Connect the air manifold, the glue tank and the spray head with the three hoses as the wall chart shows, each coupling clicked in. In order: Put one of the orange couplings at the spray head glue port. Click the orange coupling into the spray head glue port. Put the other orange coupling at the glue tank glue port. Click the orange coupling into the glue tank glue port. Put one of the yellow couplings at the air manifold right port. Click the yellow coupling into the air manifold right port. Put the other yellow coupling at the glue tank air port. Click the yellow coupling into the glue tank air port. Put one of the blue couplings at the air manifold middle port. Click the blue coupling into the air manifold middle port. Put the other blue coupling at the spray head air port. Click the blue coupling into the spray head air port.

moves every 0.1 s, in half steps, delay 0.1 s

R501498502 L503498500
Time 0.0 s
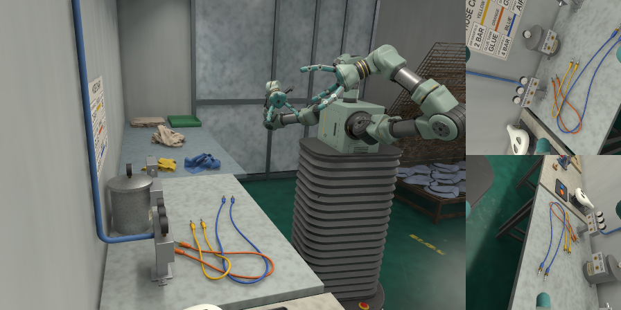C516 R561563640507535407405474484142t500418647i571541647m429541647e565596740 L568530529412547511532540586142t500582647i571459647m429459647e659544482

B502502501
B506508502
B512518504
B518527506
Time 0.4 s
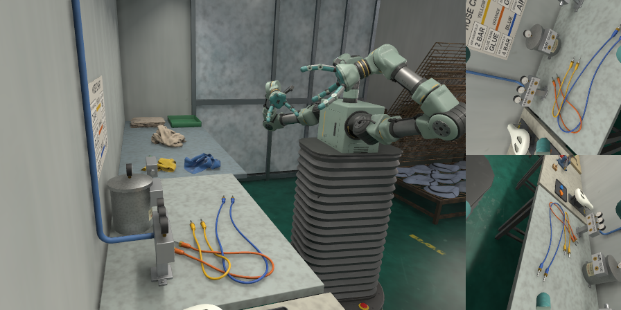C516 R559563638507534406405474483142t500418647i571541647m429541647e562596736 L567529527412546511532540586142t500582647i571459647m429459647e658544479

R500498487 B524536509
B529543511
B533550512
L503498500 B537554513
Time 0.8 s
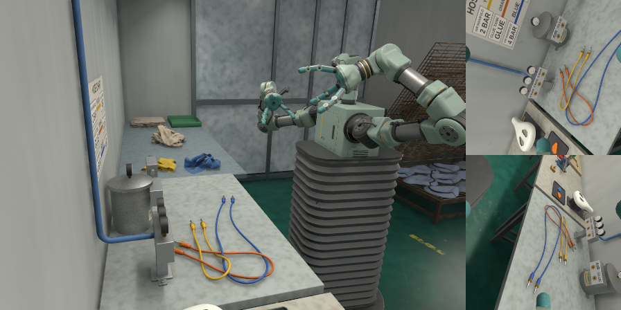C516 R550563617510535407405475481142t500418647i571541647m429541647e550596716 L561530505412547508529540587142t500582647i571459647m429459647e654544461

B539558514
B540560515
B540561515
B540560514
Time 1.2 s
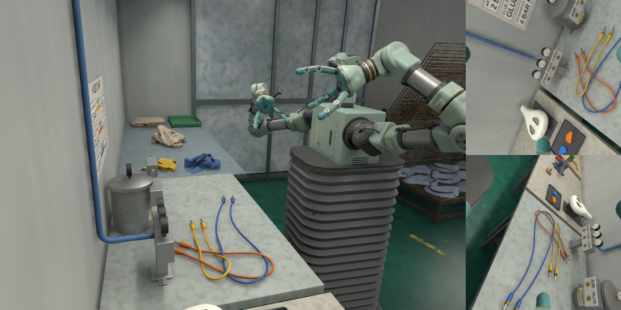C516 R538563587513535407406475477142t500418647i571541647m429541647e535596686 L553530476412547505526540588142t500582647i571459647m429459647e648544436

B539558514
B537554513
B533549512
B529542510
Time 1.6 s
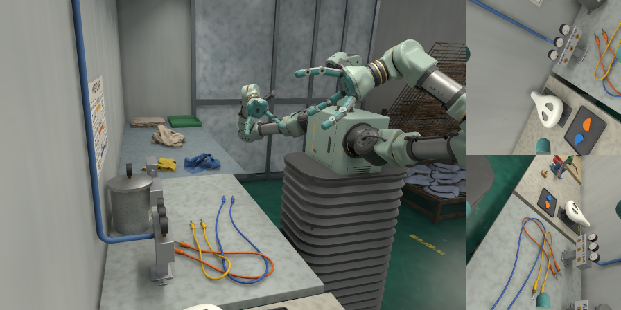C516 R528563558517535408407475473142t500418647i571541647m429541647e521596658 L547530448412547502523540589142t500582647i571459647m429459647e644544413

B524535509
B518526507
B512518505
hold
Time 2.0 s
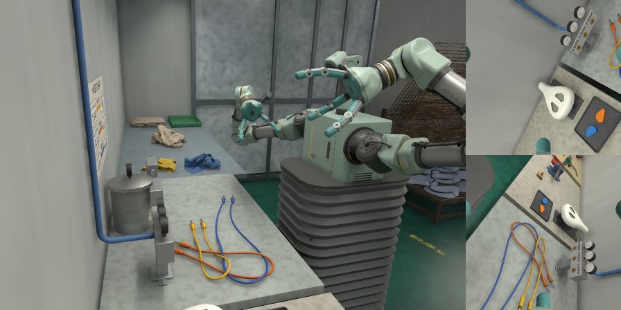C516 R523563544519535408408475471142t500418647i571541647m429541647e514596644 L545530434412547500521540589142t500582647i571459647m429459647e642544400

hold
hold
hold
hold
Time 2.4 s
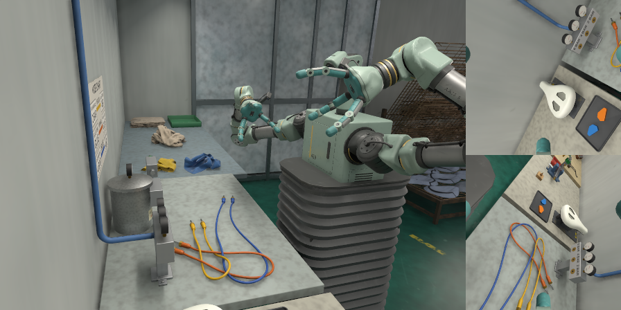C516 R524563545519535408408474471142t500418647i571541647m429541647e514596643 L545530435411547500521540589142t500582647i571459647m429459647e642544400

hold
hold
hold
hold
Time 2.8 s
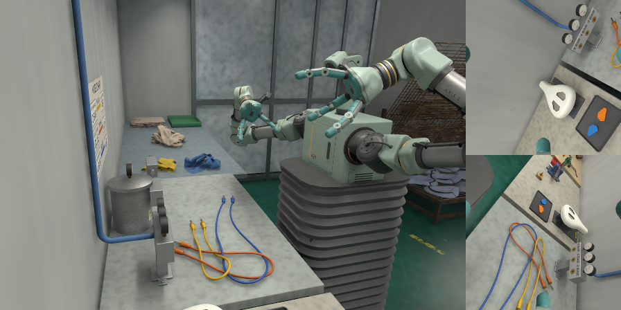C516 R523563543519535408408475471142t500418647i571541647m429541647e513596643 L545530434412547500521540589142t500582647i571459647m429459647e642544400

hold
hold
hold
R510484494495496488500t500502500i498499500m502499500 L501502492507496499500
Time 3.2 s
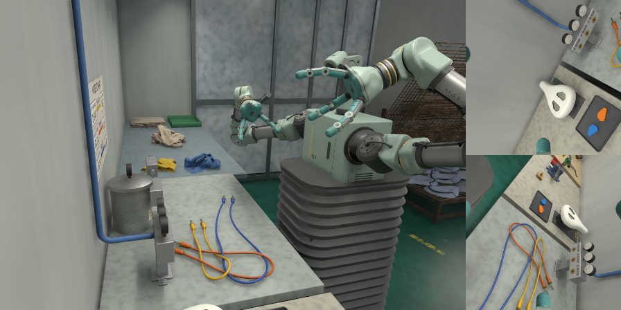C516 R523563544519535408408475471142t500418647i571541647m429541647e514596643 L545530434412547500521540589142t500582647i571459647m429459647e642544400

R520468486489494475500t500511500i491495500m509495500 L500506484516490500500
R527454482486490462500t500512500i490494500m510494500 L499512477523486499500
R527448479484490456500t500510500i491495500m509495500 L498516473524484498500
R528442481484488451500t500507499i491495499m509495499 L498520470527484498500
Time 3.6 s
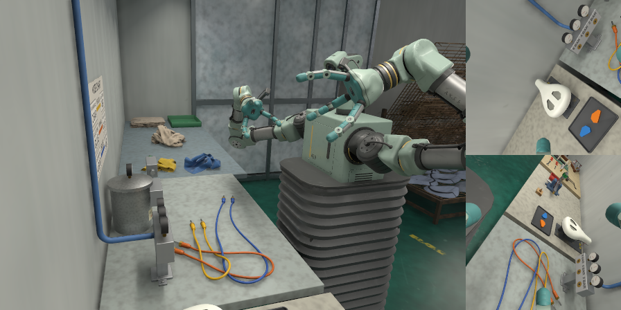C516 R527557541529524407406490468124t500430647i560535647m440535647e510599637 L544532431412547499515529594142t500582647i571459647m429459647e640547398

R527436482485488445500t500506500i491495500m509495500 L497524469527482498500
R524430485485486439500t500505500i491495500m509495500 L499528464530480498500
R520424486484484435500t500506500i490494500m510494500 L497532460531478497500
R514420488486482431500t500507500i490494500m510494500 L498536457533478496500
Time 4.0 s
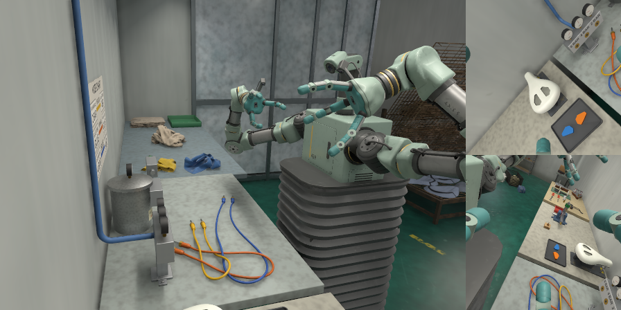C516 R531544538541503409410520460102t500437647i550529647m450529647e506603627 L543537424413549498504512599142t500582647i571459647m429459647e636556395

R507416489487480427500t500508500i490494500m510494500 L496542456534478497500
R497414490491480421500t500508500i490494500m510494500 L495548454536478496500
R487414490491478416500t500508500i490494500m510494500 L497552453536476496500
R477416491494476410500t500508500i490494500m510494500 L495556451537474494500
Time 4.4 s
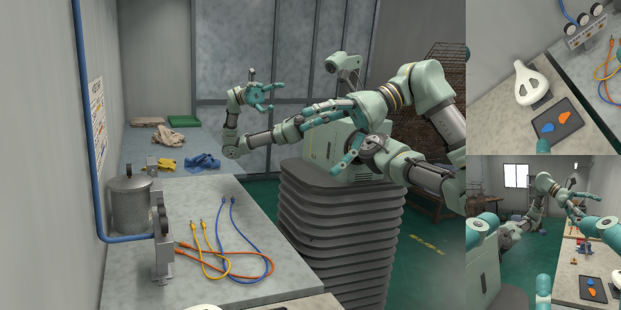C516 R531529535546476415434554449077t500447647i538522647m462522647e502605617 L542545415414552497491490599142t500582647i571459647m429459647e623572391

R467418492496474409500t500508500i489494500m511494500 L497558450537474494500
R453422488499472406500t500512500i489494500m511494500 L495562451539474493500
R443426483499472403500t500512500i489494500m511494500 L494562453539474493500
R431436477501470399500t500512500i495497500m505497500 L492564454539472493500
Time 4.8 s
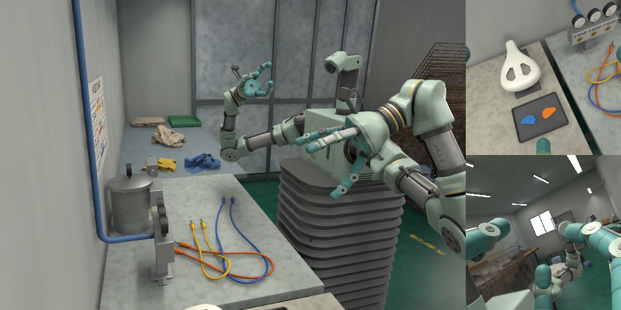C516 R523514533539450423482578440050t500460647i525515647m475515647e500606611 L541557406417556497475467591142t500582647i571459647m429459647e618586392

R421446472504470397500t500512500i495497500m505497500 L489562457538472492500
R412460467505468395500t500513500 L489560459538472492500
R407472461507468394500t500508497i487492495m513492495 L487558466538472492500
R402488452507470394500t500503500i499499500m501499500 L485554470538470492500
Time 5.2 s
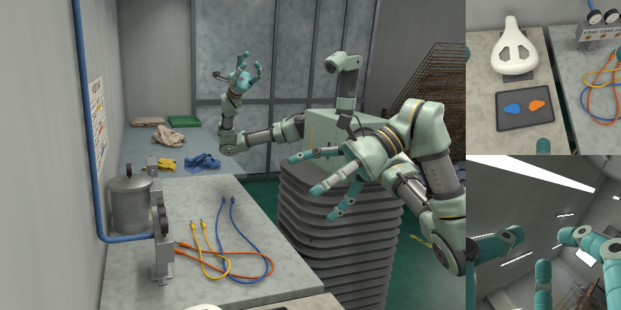C516 R507506527516434426542572445030t500475646i519511646m481511646e499596618 L539568399420560497459449576142t500582647i571459647m429459647e617595394

R398504448508472393500t500502500 L484550475538470492500
R394524441511476393500i505503502m495503502 L482544482535470491500
R397542435513478392500 L480540488535470491500
R403560430514480393500 L478534495533470490500e490504501
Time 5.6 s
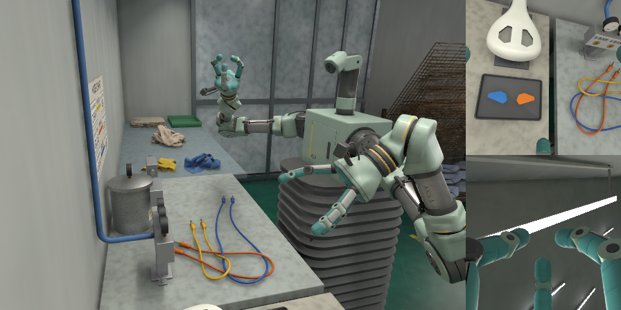C516 R491508518490436424582538457030t500476646i520511647m480511647e498581624 L536576395424565497445438557142t500582647i571459647m429459647e615599395

R413574429515484395500 L476528500533470490500e487496498
R426588429517486396500 L475522505532470491500e486490496
R437600433518490398500 L474518512531470490500e486484493
R448610436519496402500 L473512518529470491500e481480493
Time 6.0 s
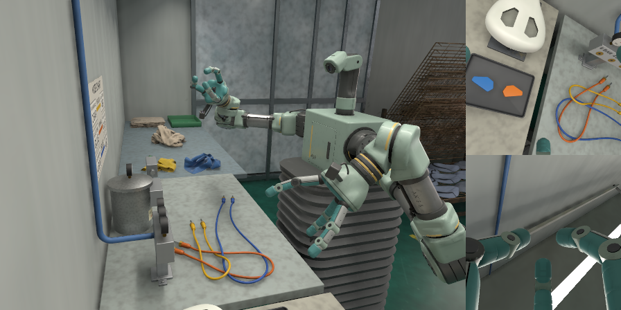C516 R473525503461462416592477468031t500477646i520511647m480511647e495569620 L531582395429570497432433529142t500582647i571459647m429459647e613598395

R459616443520500407500 L473508521528470489500e484472490
R471622451523504410500 L473504523526470491500e477472491
R481624459524508414500 L472500526526472491500e474470491
R491624471526512420500 L474498528523472491500e469470492
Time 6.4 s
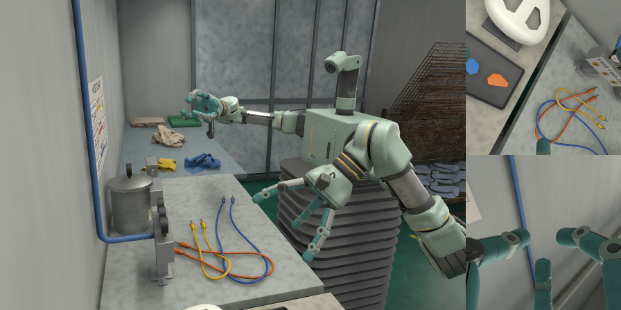C516 R466547494448499414566436461031t500477646i520511647m480511647e493562613 L526584398434575497424435504142t500582647i571459647m429459647e609593393

R500624479527514424500 L474498528522472492500e468466493
R507618489528518431500 L474498528519472492500e471468493
R513614497531520437500 L477498528519472492500e465472496
R518606506531522444500 L478498527518472493500e466474497
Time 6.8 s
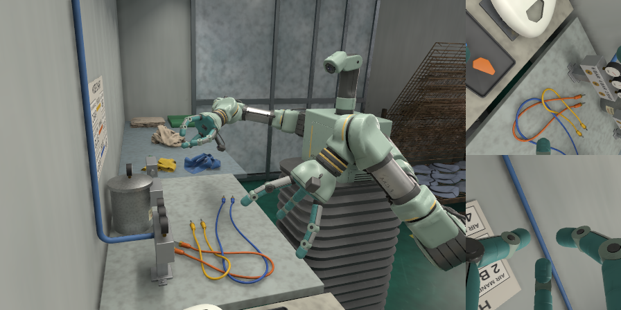C516 R466570491447535422530422445031t500477646i520511647m480511647e492556606 L521585402440580496422440483142t500582647i571459647m429459647e605587392

R520598514530522448500 L480500523516474491500e469476498
R523588520530524456500 L480502520515474493500e470476499
R522580526530524461500 L482502518512476492500e470480499
R523568527530524467500 L483504517510476494500e472488501
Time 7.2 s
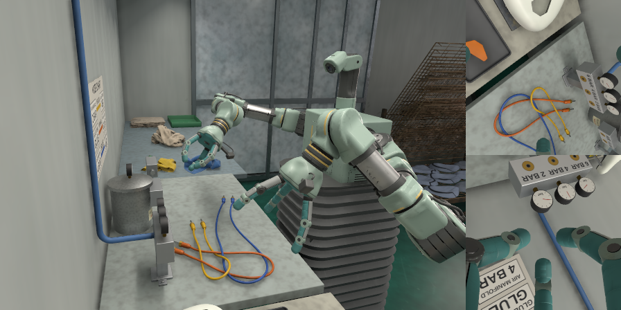C516 R469588494451562439499430429031t500477646i520511647m480511647e492551600 L517586406445583494423446465142t500582647i571459647m429459647e600582392

R522562529529522470500 L486504515509478495500e473490502
R520550530528522474500 L488506510509478495500e476492502
R520546530526520478500 L489506509509480495500e480492501
R519538531523518483500 L492508506507482496500e483496501
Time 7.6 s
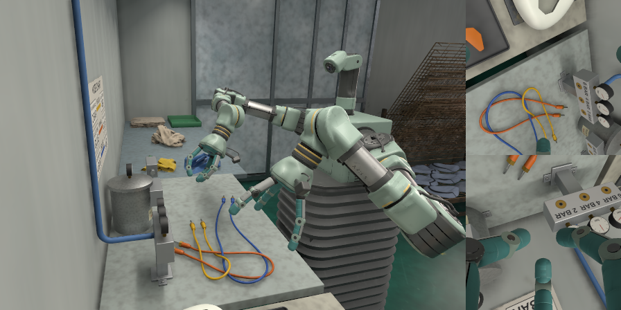C516 R473599499456579457478444420031t500477646i520511647m480511647e492546595 L515587407449585491427451452142t500582647i571459647m429459647e596580392

R516530528521516487500 L492506506506484498500e481494503
R510516521515510493500 L495502504503490497500
hold
hold
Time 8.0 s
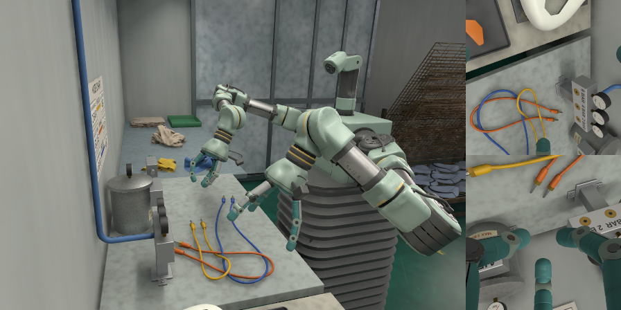C516 R475603503458585468470454417031t500477646i520511647m480511647e493543591 L513588408451587490430454445142t500582647i571459647m429459647e594579392

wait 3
R503496503 L504496505
R504496505 L504494505
hold
hold
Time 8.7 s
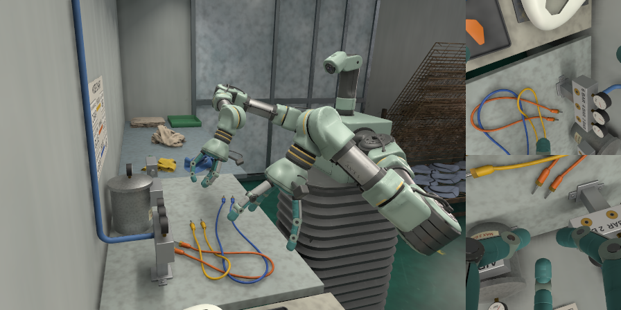C516 R475603503459585468470454417031t500477646i520511647m480511647e493543592 L514588408451587490430454445142t500582647i571459647m429459647e594579392

hold
R494514492503500495500
R484532485508500488500
R473558471513500481500
R463574463517502477500
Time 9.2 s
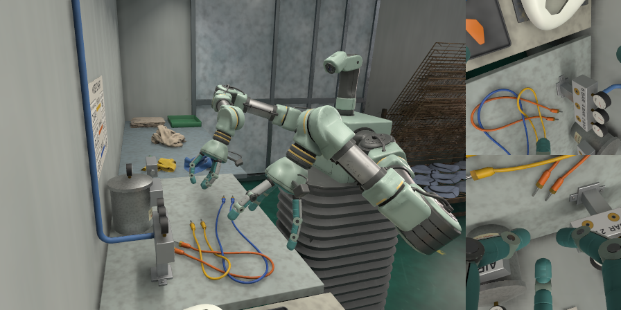C516 R473607501462588470468458415031t500477646i520511647m480511647e492546587 L514588408451587490430454445142t500582647i571459647m429459647e594579392

R459584458521500472500
R458586457524500469500
R461580460524500469500
R463572463525500471500
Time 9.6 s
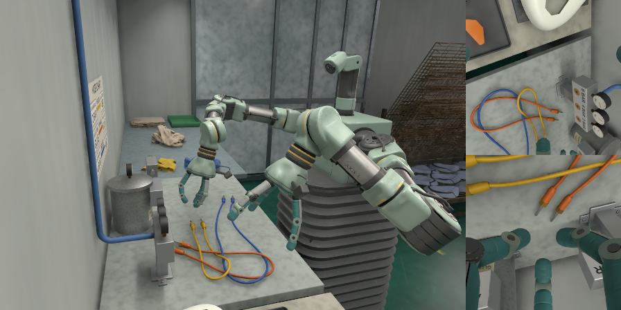C516 R466622494479596483461475411031t500477646i520511647m480511647e491556571 L514588408451587490430454445142t500582647i571459647m429459647e594579392

R468560469523502472500
R474548475520500475500
R483534483516502481500
R489522491511500488500
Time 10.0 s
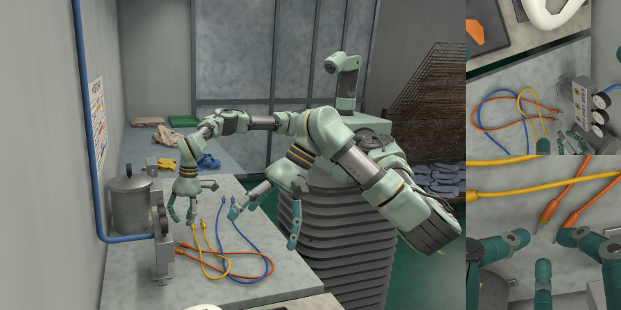C516 R461633489496600496459495409031t500477646i520511647m480511647e495566552 L514588408451587490430454445142t500582647i571459647m429459647e594579392

hold
R498502501502500499500
hold
hold
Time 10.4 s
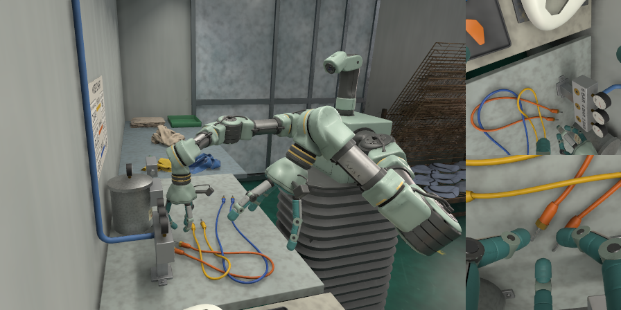C516 R460635487500600500459500409031t500477646i520511647m480511647e497568548 L514588408451587490430454445142t500582647i571459647m429459647e594579392

hold
R507516499
R513536494500502500500
R518556490
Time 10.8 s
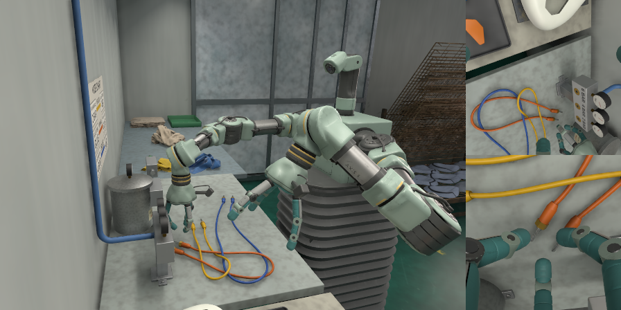C516 R461638487500600500458500409031t500477646i520511647m480511647e498570547 L514588408451587490430454445142t500582647i571459647m429459647e594579392

R515560490
R512554492
R509544498
R506534500
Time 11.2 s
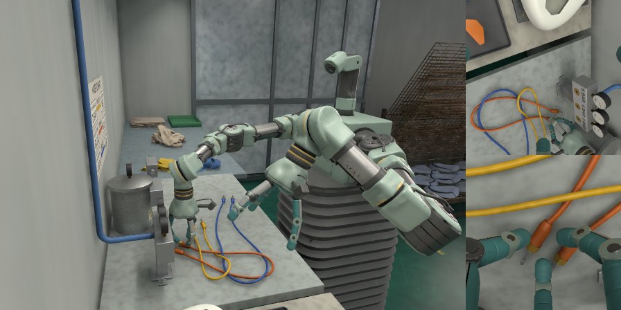C516 R462648485500600500458500409031t500477646i520511647m480511647e499576544 L514588408451587490430454445142t500582647i571459647m429459647e594579392

R505528503
R504516502
hold
R503500503
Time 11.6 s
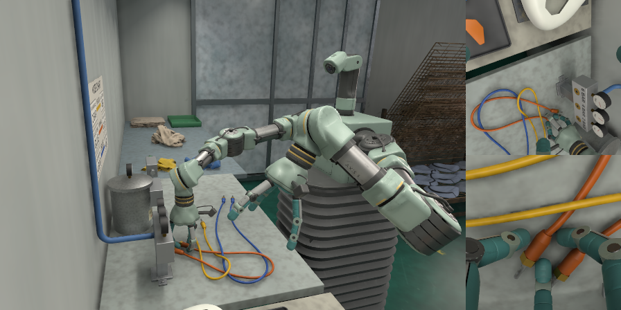C516 R463652485500600500458500409030t500477646i520511647m480511647e500579544 L514588408451587490430454445142t500582647i571459647m429459647e594579392

hold
Rm500501500
Rt500503500i496498500m504499500
Rt500504500m504498500
Rt500504500i495498500m504498500
Rt500504500i495498500m504497500
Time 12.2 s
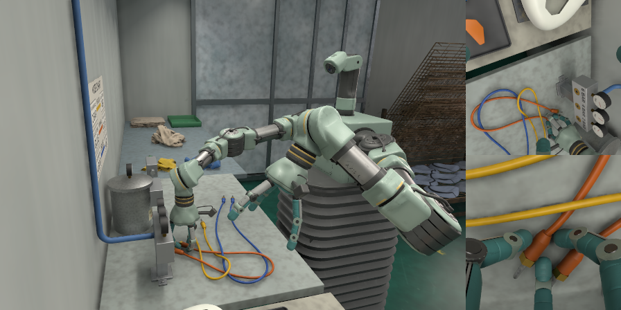C516 R463652484500600500458500409024t500480646i517509647m482510647e500579544 L514588408451587490430454445142t500582647i571459647m429459647e594579392

Rt500499500i496498500m500499500
Ri495497500
Rt500508497i492495496m509494496
Rt500523489i477486484m526485483
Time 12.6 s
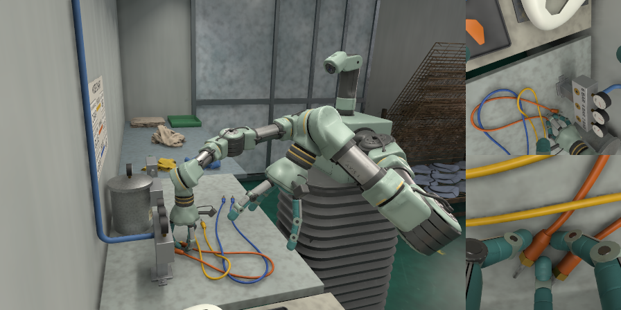C516 R463652484500600500458500409020t500479647i512508647m483509646e500579544 L514588408451587490430454445142t500582647i571459647m429459647e594579392

Rt500534479i466480468m538479468
Rt500536475i466476463m532479469
Rt500536474i470476467m525480476
Rt500535475i471476469m527480471
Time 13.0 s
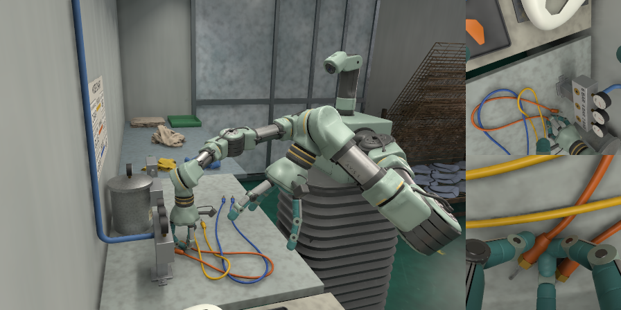C516 R463652485500600500458500409008t500483646i506508643m496507641e500579543 L514588408451587490430454445142t500582647i571459647m429459647e594579392

Rt500534476m528479471
Ri471475469
hold
hold
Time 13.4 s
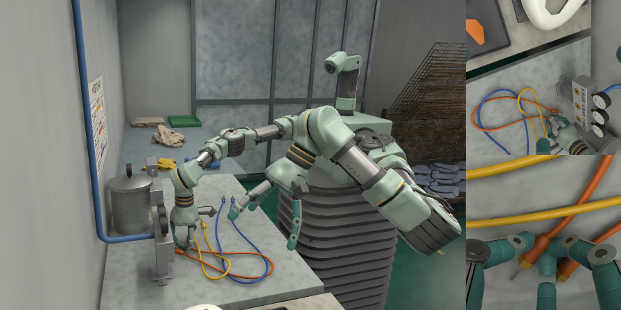C516 R463652485500600500458500409008t500483645i507508643m497507641e500579543 L514588408451587490430454445142t500582647i571459647m429459647e594579392

R502474506500498500500
R502450512500494500500i471474469
R497424534500488500500t500535475i472474469
R494416561499484498500e465440567
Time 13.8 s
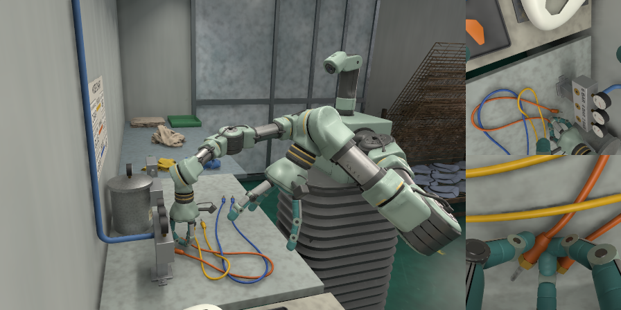C516 R463646486500600500461500408008t500483646i507507644m497507641e498575547 L514588408451587490430454445142t500582647i571459647m429459647e594579392

R486422591499480498500
R481432611499478498500
R480444622500476500500
R480450625502476499500
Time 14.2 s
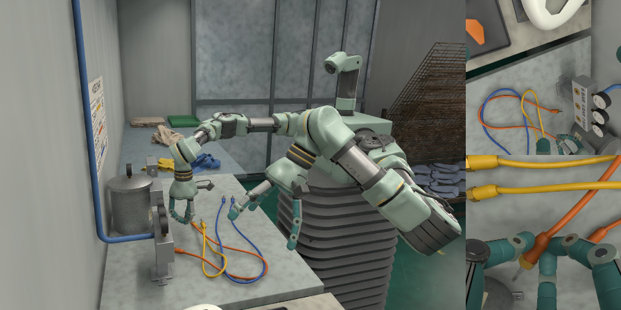C516 R459634503500600500473500404008t500483646i508507644m497507641e491565566 L514588408451587490430454445142t500582647i571459647m429459647e594579392

R480458625502476499500t499535475i472473469
R481464626502476499500
R480470628499476498500
R480476630500474497500
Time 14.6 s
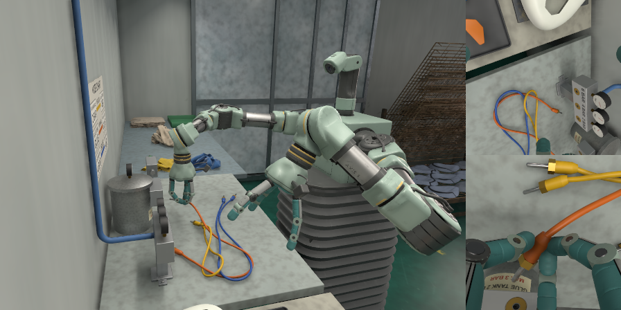C516 R456628525500600500487500401008t500482646i508507644m497507641e489562587 L514588408451587490430454445142t500582647i571459647m429459647e594579392

R478484632500474497500t499535475i473473470m526480471
R478486632502474499500
R480488630500476500500
R480488630502476499500
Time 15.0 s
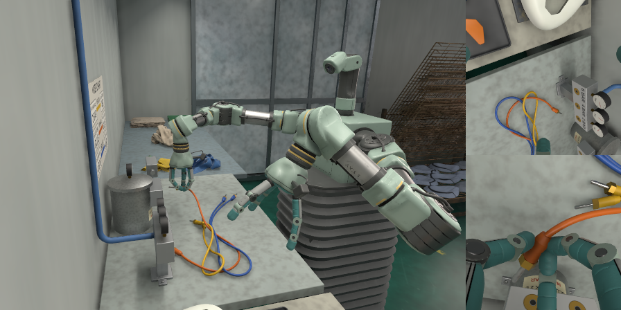C516 R452625548501600500503500400008t500482646i508507644m498507641e491562606 L514588408451587490430454445142t500582647i571459647m429459647e594579392

R481488632502476499500
R478488632502476499500t499535475i473472471
R478488632500476500500t499535475i474472471
R480488630500476500500t499535475
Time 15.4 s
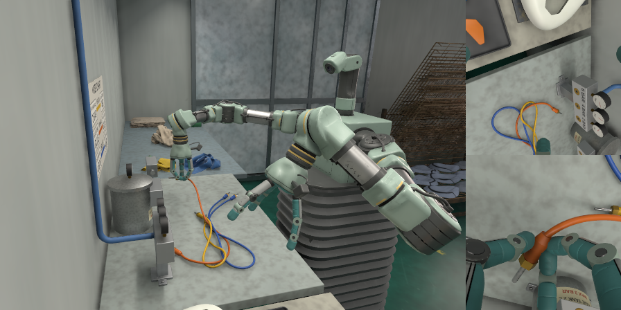C516 R448624571502600501517500402008t500482646i509506644m499507641e496564622 L514588408451587490430454445142t500582647i571459647m429459647e594579392

R478488629500476500500t499535475i473472470m524480473
R475490621502476499500t499531480i478474477m519483480
R463496595502478499500t499527484i484477484m514486486
R450504564502482499500t499527484m515485485
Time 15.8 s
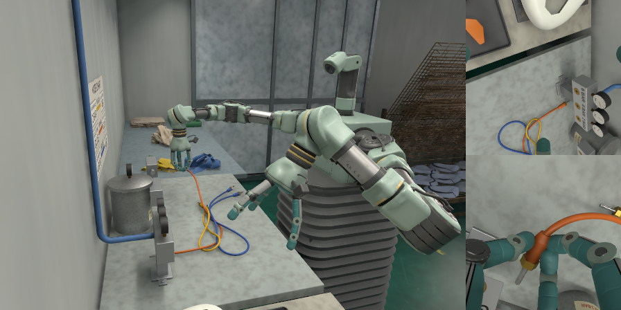C516 R444622592502600501531500405008t500482646i510506645m500507641e501566631 L514588408451587490430454445142t500582647i571459647m429459647e594579392

R447510530500488500500t499529481i483477483 L501498502
R454512505500492500500t499529482i482476482m514486486
R472508495t499530480i480476479m515485484
R489502496501498502500t499529482i480477481m511486487
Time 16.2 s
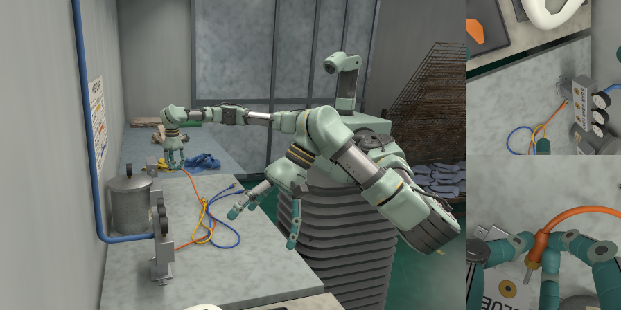C516 R435625595503600501537500407011t500483645i514504646m504507638e497568625 L513588408451587490430454445142t500582647i571459647m429459647e594579392

Rt499528482i478479481m509485488
Rt499527483i472481477m504489493
Rt499520487i463479471m502495499
Rt500515490i457484466
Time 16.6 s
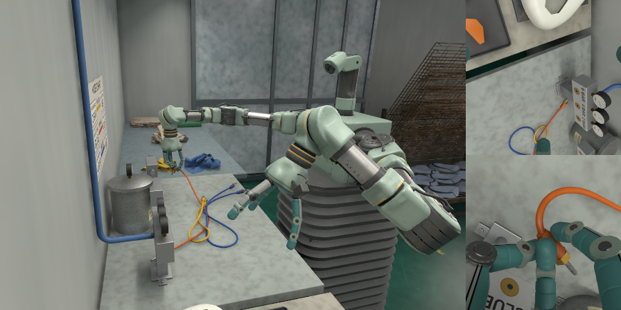C516 R435625595502600501537500407011t500495640i522503648m513496628e497568625 L514588408451587490430454445142t500582647i571459647m429459647e594579392

hold
R503496500t500515490i456483466m501497499
Rt500516489i459478465m501497498
Rt500517489i467470467m501498498
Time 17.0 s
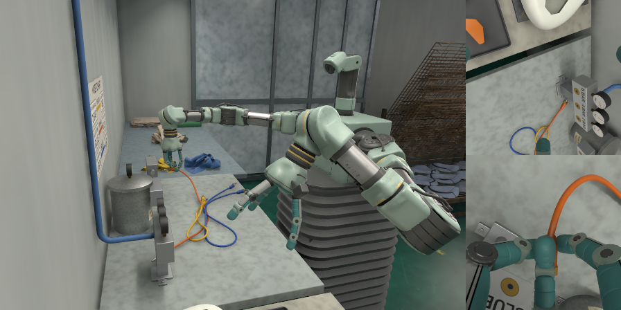C516 R435625595502600501537500407011t500494641i507518646m514493628e497568625 L514588408451587490430454445142t500582647i571459647m429459647e594579392

Rt500518487i475464469m501498498
Rt500517488i483471477m499500500
Rt500516492i499483498m497504507
Rt500506501i506491507m490510517
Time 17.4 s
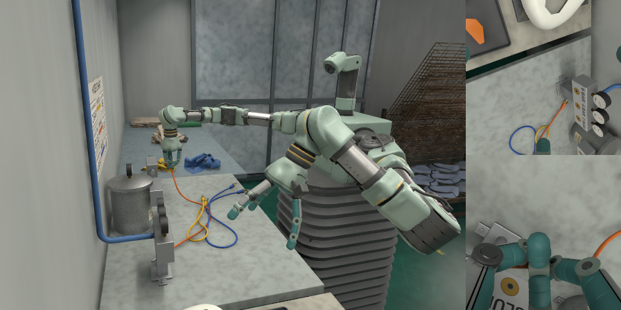C516 R435625595502600501537500407011t500500638i483504629m517486622e497568625 L514588408451587490430454445142t500582647i571459647m429459647e594579392

Rt500507500i506490506
Rt500510497i502487502m496506511
Rt500512496i501486500m497505509
Ri500486499m498505507
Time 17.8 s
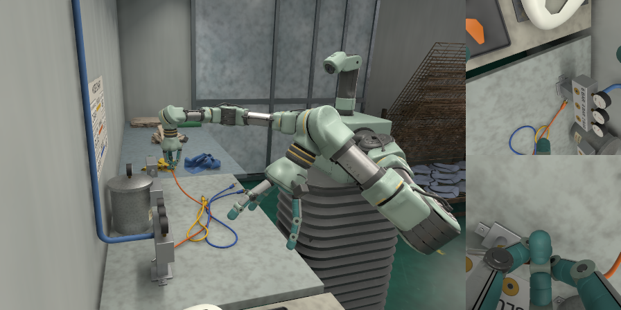C516 R435625595502600501537500407011t500501643i482504635m517487629e497568625 L514588408451587490430454445142t500582647i571459647m429459647e594579392

Rt500513493i499485496m498504505
Rt500514492i498485495m499503504
hold
hold
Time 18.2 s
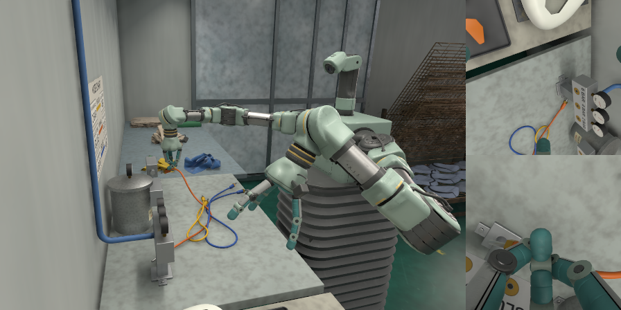C516 R435625595502600501537500407011t500501645i483503637m518487631e497568625 L514588408451587490430454445142t500582647i571459647m429459647e594579392

Rt500515491m499503503
hold
hold
hold
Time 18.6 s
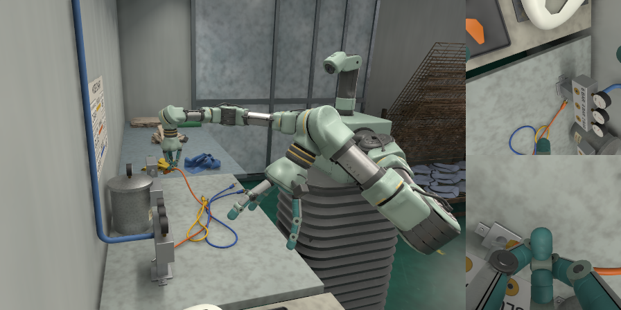C516 R435625595502600501537500407012t500502645i483503638m519487631e497568625 L514588408451587490430454445142t500582647i571459647m429459647e594579392

hold
hold
hold
hold
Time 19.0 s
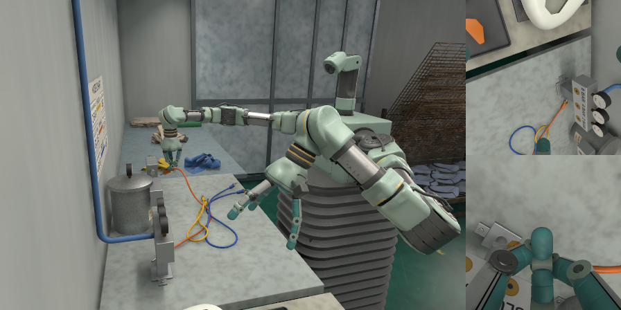C516 R435625595502600501537500407012t500502645i484503638m519488630e497568625 L514588408451587490430454445142t500582647i571459647m429459647e594579392

Rt500515490i496485493
Rt500516489i495485492m499502502
Ri495484491
Rt500517488i494484490m500501501
